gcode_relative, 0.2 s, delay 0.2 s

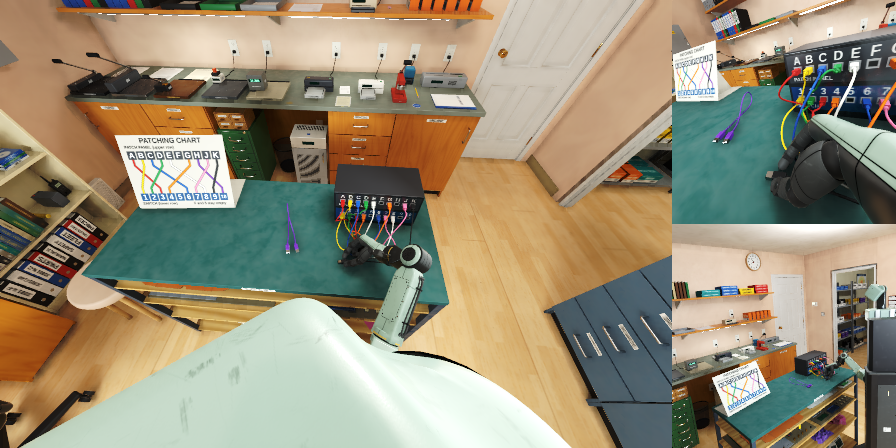R 311 390 882, -67 24 -70, 42 90 -10, 6, tips 20 38 149, 21 74 150, 8 53 90, -14 48 80. Base. Head 59 52. Camera 69 65 1606, 32 53 -79, 86 -51 0

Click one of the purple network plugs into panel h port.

G91 G1 X0.6 Y2.7 Z2.5 A-3.2 B1.4 C0.0 S5.8
